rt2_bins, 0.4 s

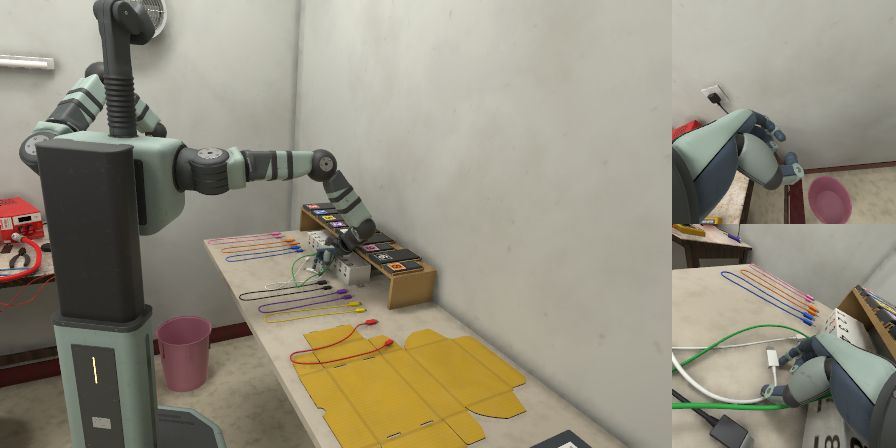R 313 -481 16, -19 36 -91, 88 48 1, 23, tips 13 15 104, 13 64 105, 5 36 62, -8 34 56. L 596 134 201, 41 -29 -87, -57 -82 0, 11, tips 15 -23 90, 14 -56 91, 6 -36 62, -8 -34 55. Base. Camera -1003 -580 647, 94 4 -33, 7 -99 8

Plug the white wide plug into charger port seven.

0 128 129 128 128 128 128 181 128 128 128 128 128 128 128 128 128 128 128 127 128 128 128 128 128 128 220 128 128 128 128 128 128 128 128 128 128 128 128 128 128 128
